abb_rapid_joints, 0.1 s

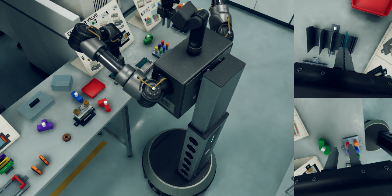R joints 129 39 -127 118 -67 22 -114, 471 -294 167, 0 1 -100, -99 -13 0, 27. L joints 114 13 -124 110 -56 12 101, 483 124 66, 1 0 -100, 99 13 1, 1. Torso joints 710. Base. Camera -418 762 1251, 42 -42 -80, -71 -71 0
T_ROB_R: MoveAbsJ [129.4,38.5,-126.6,117.8,-67.0,21.8,-113.6], vmax, fine, tool0;
T_ROB_R: g_MoveTo 26.6;
T_ROB_L: MoveAbsJ [113.6,13.3,-123.7,110.4,-56.5,11.9,101.5], vmax, fine, tool0;
T_ROB_L: g_MoveTo 1.1;
Set_torso [709.9];
Set_base [0.0,0.0,0.0];

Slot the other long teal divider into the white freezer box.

T_ROB_R: MoveAbsJ [129.3,38.5,-126.6,117.7,-66.9,21.7,-113.6], vmax, fine, tool0;
T_ROB_L: MoveAbsJ [117.3,12.7,-120.8,111.2,-58.2,16.1,103.4], vmax, fine, tool0;
T_ROB_L: g_MoveTo 0.1;
Set_torso [711.0];
